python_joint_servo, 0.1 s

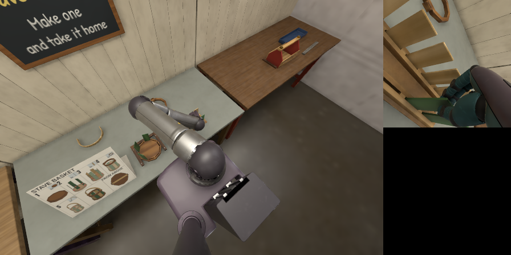R joints -11 97 -39 110 -4 -58 20, 409 -245 110, 0 -44 -90, 100 0 0, 1, tips 15 39 125, 21 54 126, 4 55 126, -10 40 66, -22 39 59. Torso joints 967. Base. Camera -6 114 1033, 37 -29 -88, -61 -79 0
arm.servo_j([-0.186, 1.690, -0.686, 1.922, -0.064, -1.009, 0.358])
arm.gripper.move(0.001)
arm.move_thumb(0.015, 0.039, 0.125)
arm.move_index(0.021, 0.054, 0.126)
arm.move_middle(0.004, 0.055, 0.126)
arm.move_ring(-0.010, 0.040, 0.066)
arm.move_little(-0.022, 0.039, 0.059)
torso.move(0.967)
base.move(0.000, 0.000, 0.000)

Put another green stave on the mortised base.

arm.move_thumb(0.014, 0.045, 0.123)
arm.move_index(0.022, 0.051, 0.124)
arm.move_middle(0.004, 0.052, 0.124)
arm.move_little(-0.021, 0.039, 0.060)
